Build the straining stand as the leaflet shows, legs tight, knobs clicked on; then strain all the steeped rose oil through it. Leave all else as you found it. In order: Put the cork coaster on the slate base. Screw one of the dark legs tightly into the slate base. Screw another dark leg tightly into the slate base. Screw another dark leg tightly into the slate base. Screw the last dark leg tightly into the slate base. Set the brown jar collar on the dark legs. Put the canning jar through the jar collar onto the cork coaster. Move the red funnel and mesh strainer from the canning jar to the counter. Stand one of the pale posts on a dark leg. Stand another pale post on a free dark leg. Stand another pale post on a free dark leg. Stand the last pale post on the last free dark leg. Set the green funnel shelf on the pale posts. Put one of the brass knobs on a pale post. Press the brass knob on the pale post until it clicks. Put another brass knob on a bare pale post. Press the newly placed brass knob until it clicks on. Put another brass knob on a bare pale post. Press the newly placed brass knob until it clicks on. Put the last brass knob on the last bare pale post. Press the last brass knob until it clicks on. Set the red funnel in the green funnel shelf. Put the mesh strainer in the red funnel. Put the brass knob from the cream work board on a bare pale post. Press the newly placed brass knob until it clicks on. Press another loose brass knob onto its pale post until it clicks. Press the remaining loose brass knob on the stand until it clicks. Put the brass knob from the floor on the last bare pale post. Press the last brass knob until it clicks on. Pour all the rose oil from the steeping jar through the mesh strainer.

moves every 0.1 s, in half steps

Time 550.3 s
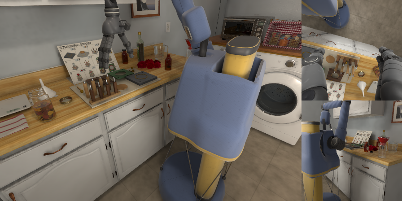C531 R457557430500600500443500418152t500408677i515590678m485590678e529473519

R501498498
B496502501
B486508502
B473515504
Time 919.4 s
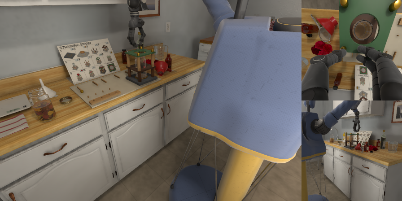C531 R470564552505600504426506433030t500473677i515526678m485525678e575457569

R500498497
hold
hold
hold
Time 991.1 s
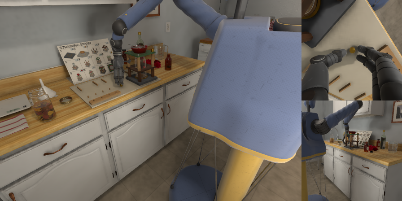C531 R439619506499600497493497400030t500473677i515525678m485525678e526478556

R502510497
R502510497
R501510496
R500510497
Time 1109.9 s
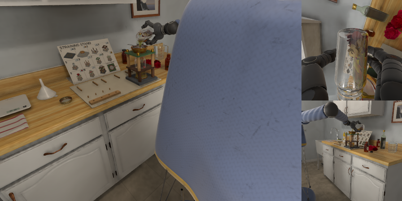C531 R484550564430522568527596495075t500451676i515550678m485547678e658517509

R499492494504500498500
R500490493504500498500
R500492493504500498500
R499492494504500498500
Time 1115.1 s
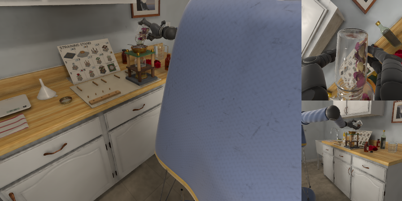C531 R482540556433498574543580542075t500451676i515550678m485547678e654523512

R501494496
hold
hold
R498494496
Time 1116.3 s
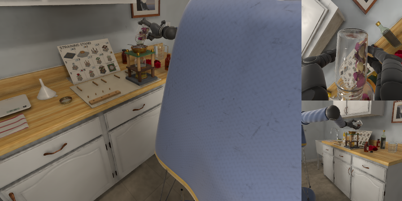C531 R482539556433498574543580542075t500451676i515550678m485547678e654522512

hold
hold
hold
hold
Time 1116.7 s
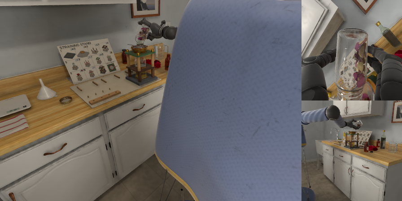C531 R482539556433498574543580542075t500451676i515550678m485547678e654522512

hold
hold
hold
hold
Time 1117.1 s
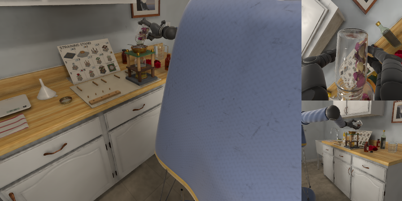C531 R482539556433498574543580542075t500451676i515550678m485547678e654522512

hold
hold
hold
hold
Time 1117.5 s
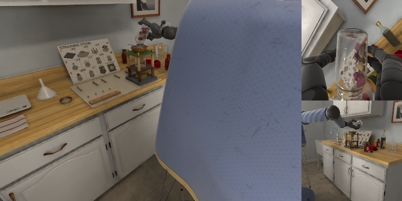C531 R482539556433498574543580542075t500451676i515550678m485547678e654522512

hold
hold
hold
hold
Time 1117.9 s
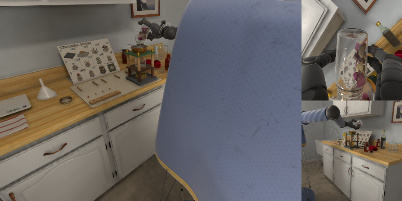C531 R482539556433498574543580542075t500451676i515550678m485547678e654522512

hold
hold
hold
hold
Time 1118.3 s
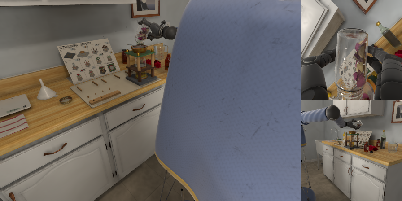C531 R482539556433498574543580542075t500451676i515550678m485547678e654522512

hold
hold
hold
hold
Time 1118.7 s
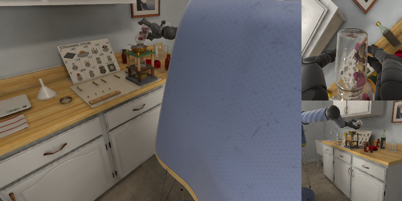C531 R482539556433498574543580542075t500451676i515550678m485547678e654522512

hold
hold
hold
hold
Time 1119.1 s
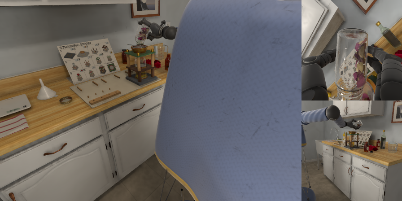C531 R482539556433498574543580542075t500451676i515550678m485547678e654522512

hold
hold
hold
hold
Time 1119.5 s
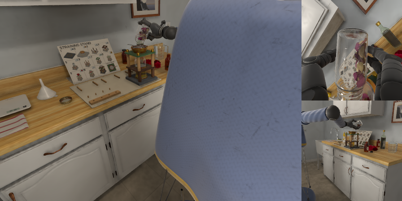C531 R482539556433498574543580542075t500451676i515550678m485547678e654522512

hold
hold
hold
hold
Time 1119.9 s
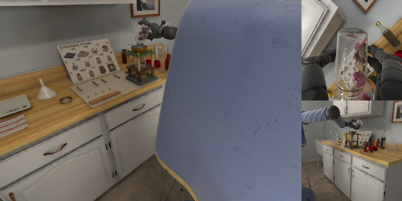C531 R482539556433498574543580542075t500451676i515550678m485547678e654522512

hold
hold
hold
hold
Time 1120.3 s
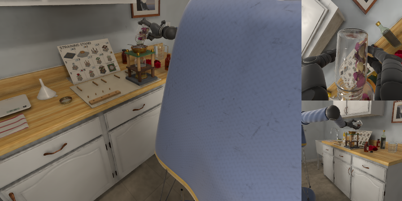C531 R482539556433498574543580542075t500451676i515550678m485547678e654522512

hold
hold
R502504504488500506500
R505514514474500511500
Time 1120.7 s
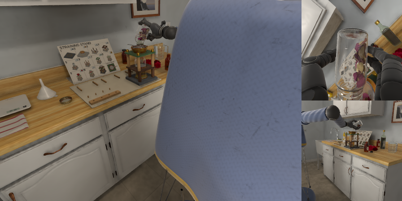C531 R482541557433500574541583537075t500451676i515550678m485547678e654522512

R510522523462500514500e522504487
R512528524454500515500e521510488
R512528524447500517500e518502489
R510526523444500518500e516494489
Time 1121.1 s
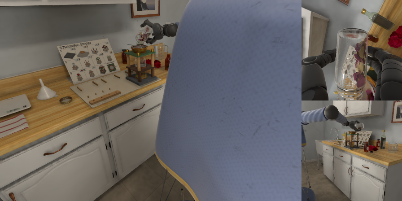C531 R484548562431516571530595507075t500451676i515550678m485547678e658523510

R510524517444500518500e510490493
R508522513447500517500e510494493
R504520505447500517500e505496496
R500514503447500517500e505498496
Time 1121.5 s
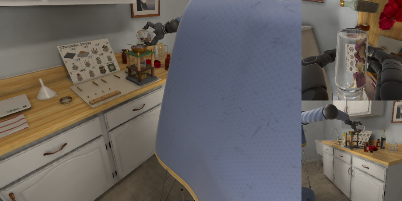C531 R485554565428533561518594470075t500451676i515550678m485547678e659521509

R500496497447500517500e506490495
R499476494447500517500
R498468489447500517500
R498476489447500517500
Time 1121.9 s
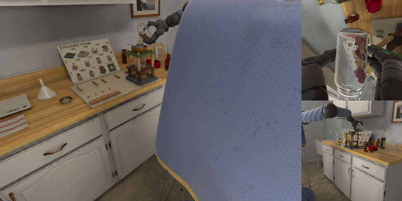C531 R485551564423544546507577437075t500451676i515550678m485547678e660519508

R498494493448500519500
R498504496448500519500
R500508500448500519500
R503500500448500519500
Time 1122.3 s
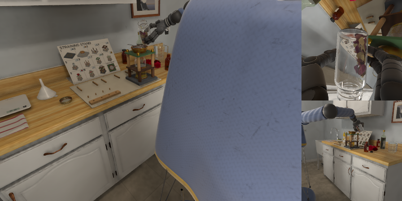C531 R484553564417548528498548412075t500451676i515550678m485547678e660521508

R503494500448500519500
R503492500448500519500
R502494501455500516500e504506498
R502496501462500514500
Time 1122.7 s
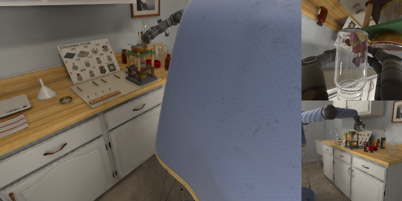C531 R484552564411545512494514401075t500451676i515550678m485547678e661522507

R500498500470500513500
R501502498477500510500
hold
R501496496496500502500
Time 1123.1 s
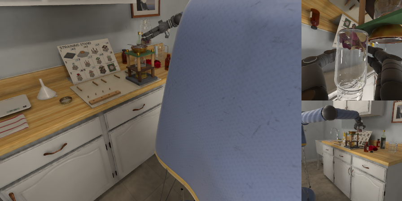C531 R485553564409541506493500400075t500451676i515550678m485547678e662524507

hold
hold
R500494497
hold
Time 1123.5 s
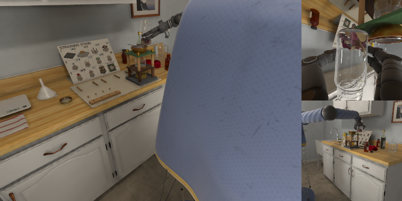C531 R485553564409541506493500400075t500451676i515550678m485547678e662524507

hold
hold
hold
hold
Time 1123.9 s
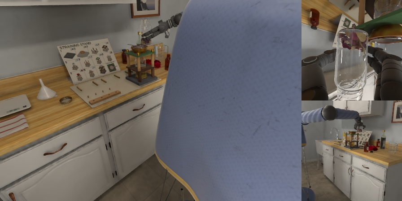C531 R485553564409541506493500400075t500451676i515550678m485547678e662524507

hold
hold
hold
R491472488
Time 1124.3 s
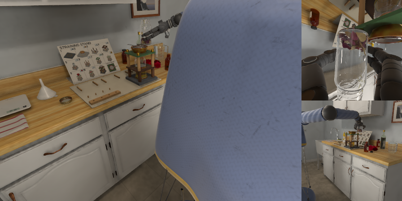C531 R485553564409541506493500400075t500451676i515550678m485547678e662524507

R478446479
R457432457
R440438440e467474518
R430454427e463474520
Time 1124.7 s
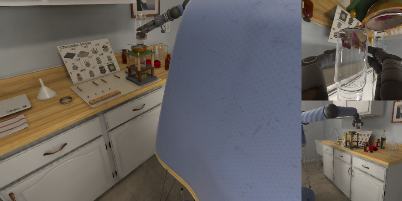C531 R475541555409541506493500400075t500451676i515550678m485547678e657520510

R426472422e460474520
R425490416
R427500415
R428510416
